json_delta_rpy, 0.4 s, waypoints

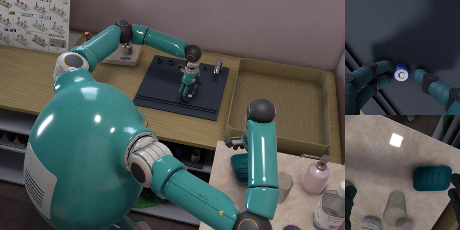R 303 -382 254, 0 1 -100, 50 87 0, 126, tips 0 -75 146, 12 74 147, -12 74 147. L 547 125 24, 0 0 -100, 100 5 0, 31, tips 0 25 146, 12 -24 146, -12 -24 146. Base. Camera -314 -738 1187, 45 51 -73, 76 -65 1

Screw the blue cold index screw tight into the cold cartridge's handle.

{"right": {"thumb": {"thumb_x": 0.0, "thumb_y": 0.1, "thumb_z": 0.0}, "index": {"index_x": 0.0, "index_y": -0.1, "index_z": 0.0}, "middle": {"middle_x": 0.0, "middle_y": -0.1, "middle_z": 0.0}}, "left": {"position": {"x": 0.0, "y": 0.0, "z": -0.1}, "grip": 0.13, "thumb": {"thumb_x": 0.0, "thumb_y": -8.2, "thumb_z": 0.0}, "index": {"index_x": 0.0, "index_y": 6.7, "index_z": 0.0}, "middle": {"middle_x": 0.0, "middle_y": 7.8, "middle_z": 0.0}}}
